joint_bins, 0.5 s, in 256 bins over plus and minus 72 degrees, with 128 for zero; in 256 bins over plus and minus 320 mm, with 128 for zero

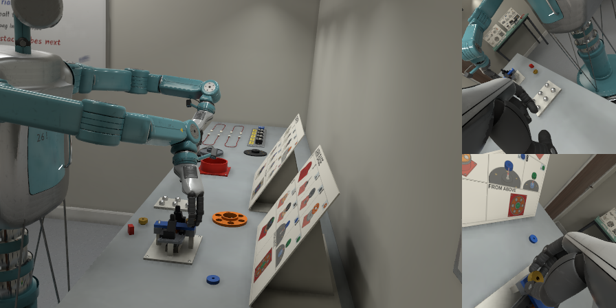R joints 92 3 -101 69 63 -105 137, 556 -81 84, 0 0 -100, 34 -94 0, 15, tips 16 32 123, 24 60 124, 5 64 125. L joints 89 65 -83 72 124 -90 -94, 469 397 145, 0 0 -100, 18 98 0, 20, tips 17 -22 106, 17 -72 107, 6 -43 74. Torso joints 280. Base. Camera 733 -1152 533, -8 97 -24, 99 10 7

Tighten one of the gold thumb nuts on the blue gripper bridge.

122 108 139 76 136 115 149 3 127 124 130 129 129 129 128 130 129 128 128 128 128 128 128 128 53 128 128 128 128 128 128 128 128 128 128 128 128 128
